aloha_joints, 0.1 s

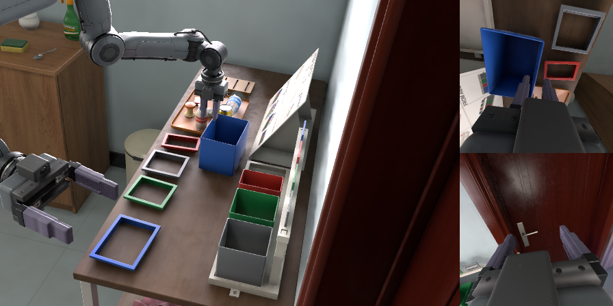R joints -33 19 -12 134 21 -12 6, 438 -246 1286, 100 0 -4, 0 -100 0, 94. L joints -5 8 61 80 -54 -80 -88, 229 574 946, 0 0 -100, -99 -16 0, 29. Torso joints 720. Base. Camera 815 -651 1797, -30 75 -59, 90 44 9
[-0.093, 0.133, 1.059, 1.391, -0.941, -1.389, -1.534, 0.31, -0.584, 0.337, -0.217, 2.347, 0.366, -0.211, 0.100, 1.00, 0.720, 0.000, 0.000, 0.000]

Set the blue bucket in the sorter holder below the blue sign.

[-0.098, 0.137, 1.050, 1.384, -0.933, -1.378, -1.534, 0.31, -0.584, 0.337, -0.217, 2.348, 0.366, -0.211, 0.100, 1.00, 0.720, 0.000, 0.000, 0.000]
